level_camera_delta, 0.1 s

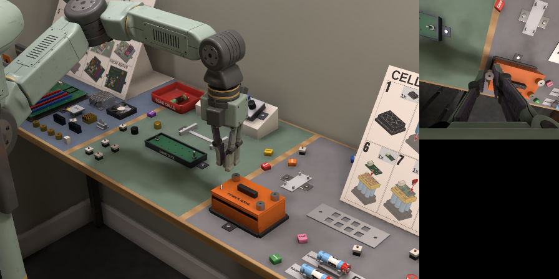R 0 757 1265, 0 100 1, 87 1 -50, 15. Base. Camera 856, -2 49 87, 100 5 0

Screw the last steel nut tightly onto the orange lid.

R491501468500453500492 B500500500
